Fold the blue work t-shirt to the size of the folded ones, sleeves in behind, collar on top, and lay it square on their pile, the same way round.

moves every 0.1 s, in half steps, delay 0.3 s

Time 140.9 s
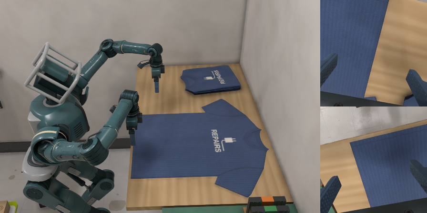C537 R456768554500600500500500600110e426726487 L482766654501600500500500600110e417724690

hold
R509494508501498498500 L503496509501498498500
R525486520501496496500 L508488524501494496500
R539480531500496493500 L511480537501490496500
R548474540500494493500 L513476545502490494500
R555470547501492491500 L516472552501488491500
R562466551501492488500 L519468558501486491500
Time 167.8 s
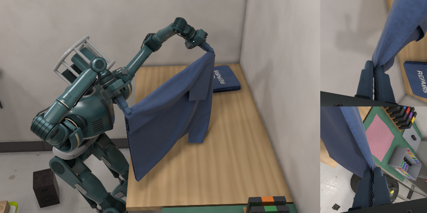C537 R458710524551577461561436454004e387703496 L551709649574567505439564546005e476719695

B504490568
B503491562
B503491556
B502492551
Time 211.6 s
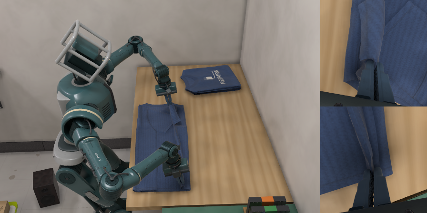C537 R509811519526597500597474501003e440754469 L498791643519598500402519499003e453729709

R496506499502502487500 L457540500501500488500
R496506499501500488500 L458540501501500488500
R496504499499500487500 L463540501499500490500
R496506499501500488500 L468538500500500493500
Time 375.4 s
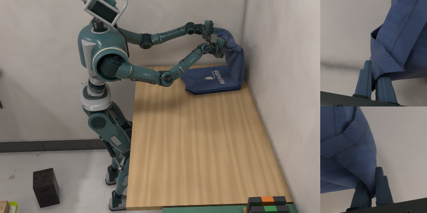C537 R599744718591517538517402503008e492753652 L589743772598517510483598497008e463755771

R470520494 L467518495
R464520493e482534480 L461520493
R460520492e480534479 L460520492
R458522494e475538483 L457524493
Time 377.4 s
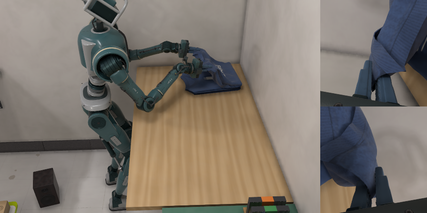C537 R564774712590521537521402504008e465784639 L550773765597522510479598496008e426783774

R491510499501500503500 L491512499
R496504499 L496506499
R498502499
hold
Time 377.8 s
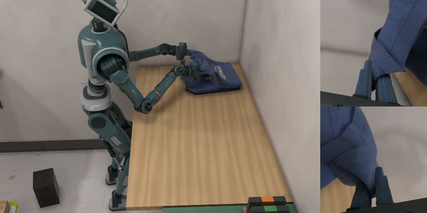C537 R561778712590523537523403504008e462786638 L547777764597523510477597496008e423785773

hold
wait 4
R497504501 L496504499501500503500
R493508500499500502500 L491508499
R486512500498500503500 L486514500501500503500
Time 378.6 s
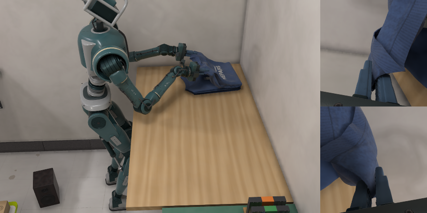C537 R560779711590524537524403504007e462786637 L546778764597524510477597496008e422785773

R481514499499500504500 L483518500499500504500
R477518499498500506500 L478520500498500506500
R474520499498500506500 L474520499498500506500
R472522498499500509500 L472524498499500509500
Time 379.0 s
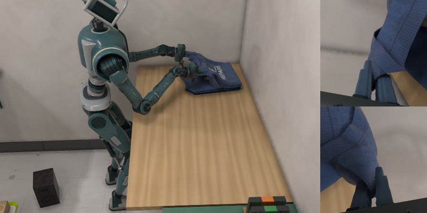C537 R558781711589525537526403505007e460787637 L544780764596526510474597496008e420785773

R472522498499500509500e488506489 L472524498499500509500e479498510
R471520497499500509500 L471522497498500511500e479498513
R472518495499500509500 L471520497498500511500e480498508
R473516497499500509500 L475518495499500509500e482500505
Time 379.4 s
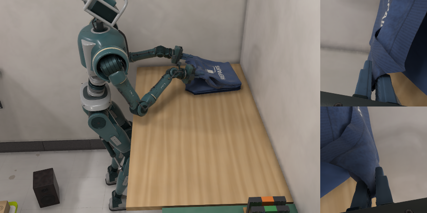C537 R552785711588531537531405505007e456789636 L538785764595531510469595495008e416786774

R478516497497500508500 L479516495499500509500e487500505
R483512496497500508500 L483512496e489500505
R489508498 L487508498499500504500
R494502498501500503500
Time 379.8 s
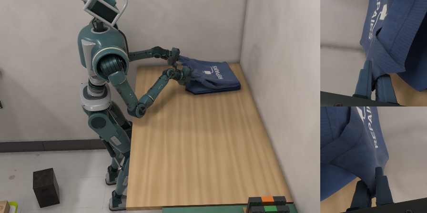C537 R546790710586537536537407506007e453790634 L533789763592538509463593494008e411786776

R498500499 L498500499499500502500
L500500500
hold
hold
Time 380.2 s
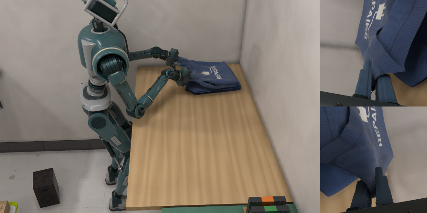C537 R544791710584540536540409507007e452791634 L530791762591540509460591493008e409785777

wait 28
R500504500 L500504500
R499510502 L500510500
R499516502 L500514500
R500518500 L499518502
R500522500 L499522502
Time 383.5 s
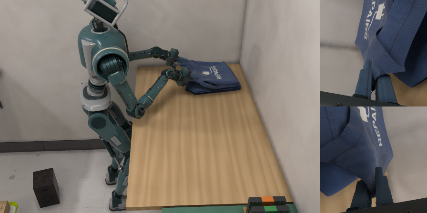C537 R544791710584540536540409507007e452791634 L530791762591540509460591493008e409785777

R502526501 L500524500
R506528502499500502500 L504526501
R511528502498500503500 L506528502501500503500
R512526503 L509526501499500504500
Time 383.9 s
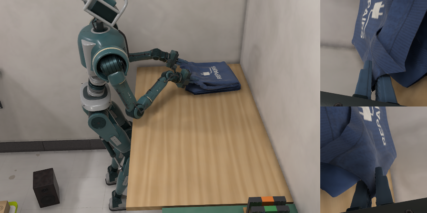C537 R544795710584540536540409507007e451791634 L530795763591541509460591493008e408786775

R515524503501500503500 L509524501499500504500
R515520503501500503500 L509522501
R513518502 L508520503499500502500e509498501
R510514499498500503500 L506514502e508498503
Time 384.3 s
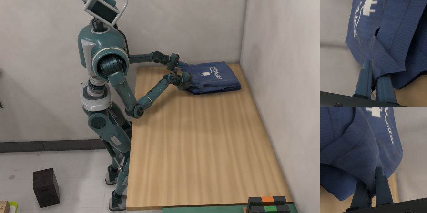C537 R546801710584541536541409508007e451791635 L532801763590542509459591493008e409787774

R507512500 L506510502501500503500e506498502
R504510501 Le506500499
L502506501
L499506502499498502500
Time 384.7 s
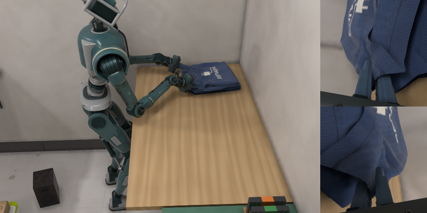C537 R549804711583542536542410508007e452790636 L533805763590543508458590492008e410787773

hold
L502502501
hold
hold
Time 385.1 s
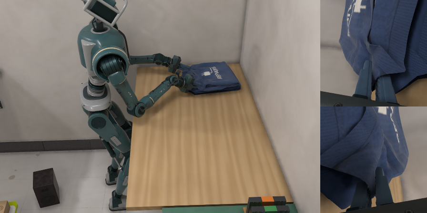C537 R549805711583542536543410508008e453790636 L534805763590543509457590492008e411787773

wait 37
R498504499 L497502501
R495504497 L496502499
R491506496e497502491 L493502500
R485506497e493502488 L490502501
R482504495 L488502499
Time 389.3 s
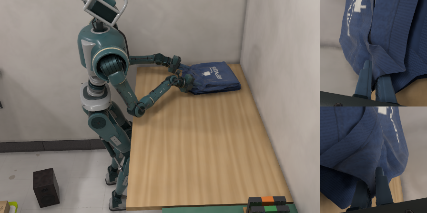C537 R549805711583542536543410508008e453790636 L533805763590543509457590492008e410787773

R481504497 L487500498
R481504497 L487500498
R482502498 L488502499
R487502498 L491502499
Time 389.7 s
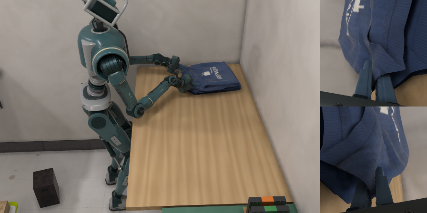C537 R546805710583542536543410508008e451791635 L531806763590544509457590492008e408787773

R491502499 L493500500
hold
hold
R498502499
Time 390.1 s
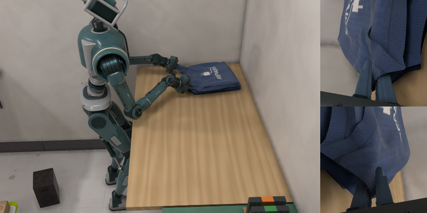C537 R543805709583543536543410508008e448792634 L529806763590543509457590492008e406788773

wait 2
R498500499502500501521 L500500500500500500521
hold
R500498500 L500498500
R500502500 L498502499
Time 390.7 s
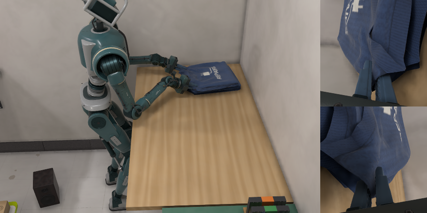C537 R542806709583543536543410508008e448792633 L528806763590544509457590492010e405788773

R500504500 L500502500
R500502500499500502500
hold
hold
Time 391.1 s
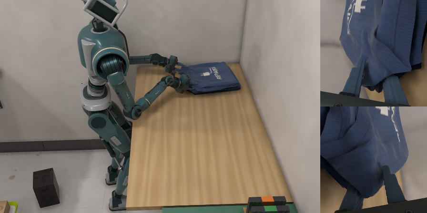C537 R542805709583542536543410507028e448792633 L528805763590543509457590492029e406787773

L498502499
R494504498 L496502499
R491504496 L491502499
R484502492 L483500500
R480502491 L478500500e482496512
R476500489 L474500502e479494513
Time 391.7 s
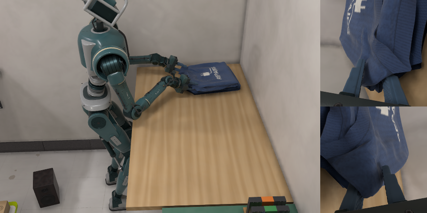C537 R542805709583542536543410507028e447792633 L528805763590543509457590492029e405788773

R473500487 L473498501e474496507
R470498484 L470496502
R468496486 L468496500
R467494488e479504481 L468494500
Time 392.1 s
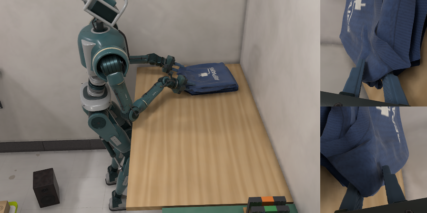C537 R537804707583543536543410507028e444793631 L523805762590543509457590492029e401787774

R466492487 L468492498
R467488488 L469490496
R469486489499500502500 L471488497501498503500
R473486489 L473486497
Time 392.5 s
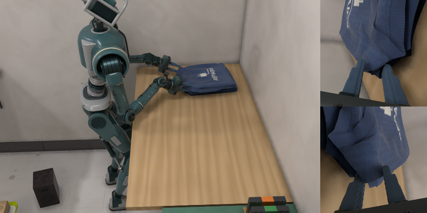C537 R530804704583543536543410508029e439794627 L516804763589544509457590492029e395786775

R475488490501500503500 L476486493501498503500
R478488493501500503500 L478488493501498503500
R480488494499500504500 L483488493501498503500
R486490495e497498493 L489492495501498503500
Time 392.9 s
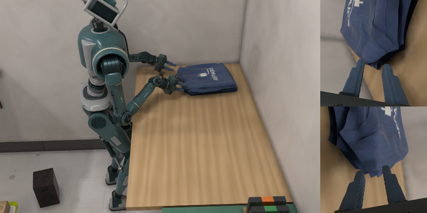C537 R523801701582544536544411508029e434794624 L509801762589545510456589492029e389785775

R491494496e500498493 L492494497
R496496499 L497496498
hold
R500500500
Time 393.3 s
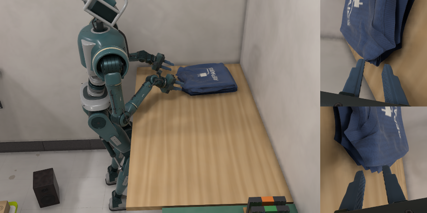C537 R519798700581546536546412508029e432794623 L506799760588547512454588492029e386785774

L500500500
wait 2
R500494500499500502540
R499486497501498503540
R499480497502496504540
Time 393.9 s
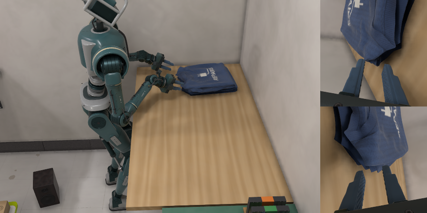C537 R519798700581546536546412508029e431794622 L506798760588547512454588492029e386785774

R501474496501496506540
R502468494501494506540
R502464494503494507540
R502460494503492509539e535496495
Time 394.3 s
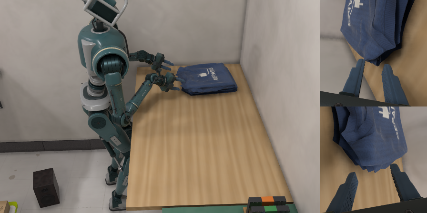C537 R519795700579548537548413509057e433794622 L506798760588547512454588492029e386785774

R502456494504492512500e541494494
R502452494504492512500e543492500
R502452497505490513500
R505450496507488514500
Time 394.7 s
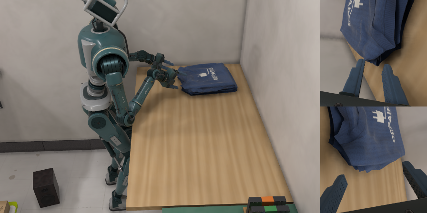C537 R519786698574552542553416510093e438794621 L506798760588547512454588492029e386785774

R507446497507488514500
R508446498507488514500
R509446497509488516500
R512446496509488518500e558476515
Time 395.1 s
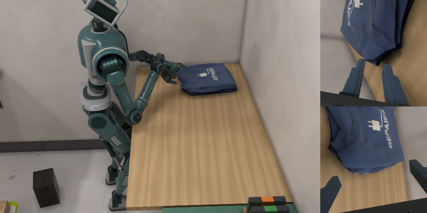C537 R520775697565557550561422511110e448792622 L506798760588547512454588492029e386785774

R516446498511486519500e561474517
R519450501512486518500
R519452501510488517500
R520452499510490517500
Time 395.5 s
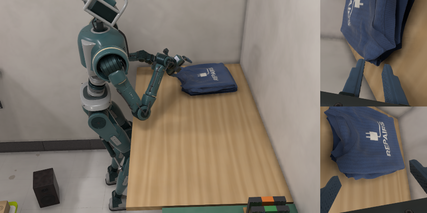C537 R522763696552561559570430512110e460787626 L506798760588547512454588492029e386785774

R520454499512490518500
R519460501512488518500
R518462502512490515500e539468500
R518466502510492514500e537468484
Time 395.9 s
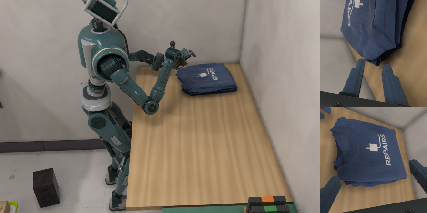C537 R527752696538562569578439513110e471781631 L506798760588547512454588492029e386785774

R517470500510492514500e531472490
R516476501509492511500e524478497
R513480502506494509500e521480495
R510484499506496506500e517482490
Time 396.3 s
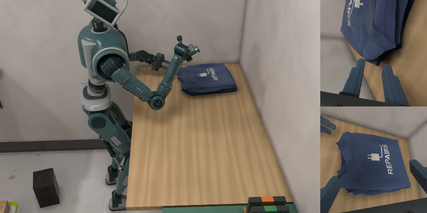C537 R531744697525560576584447514110e480774632 L506798760588547512454588492029e386785774

R507488500504496505500e511488488
R504494501502498504500e506492494
R502498501502500501500
hold
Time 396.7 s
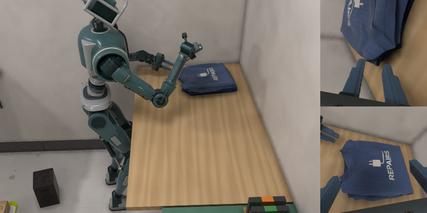C537 R533740697517557580587452515110e485770630 L506798760588547512454588492029e386785774

hold
L496492495500498500540
L492486490501498498540
L489480488502500497540e493500496
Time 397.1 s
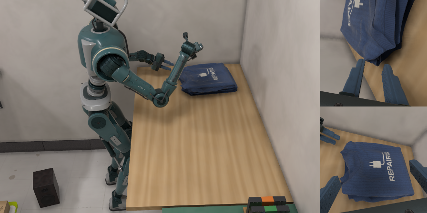C537 R534739697516557581587453515110e485769630 L506798760588547512454588492029e386785774

L488476485502500494540e491500496
L488474485502498494540
L485472483502498494540
L485470480502500494540
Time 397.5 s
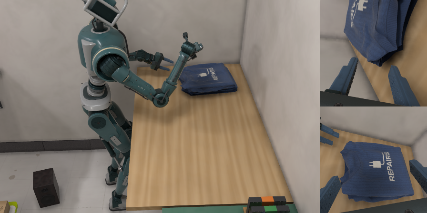C537 R534739697516557581587453515110e485769630 L504795758588545513456589492055e385785773

L486470481502500494533
L485470483502498494500
L485472483502498494500
L487474484502498494500
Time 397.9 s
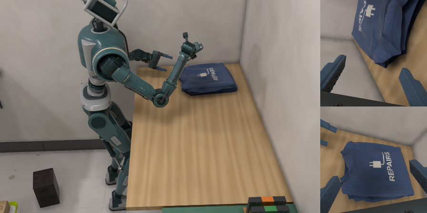C537 R534739697516557581587453515110e485769630 L501788754590541514460591493091e383786770

L488476485501498496500e493502488
L490478486501500496500e496502492
L492484490501500496500e496502492
L496492495
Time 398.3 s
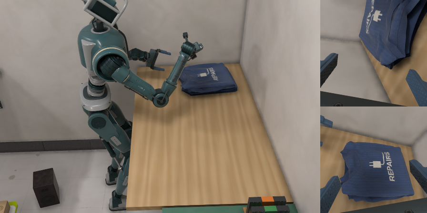C537 R534739697516557581587453515110e485769630 L498782750592536516464593494110e380787765

L498498499
hold
hold
hold
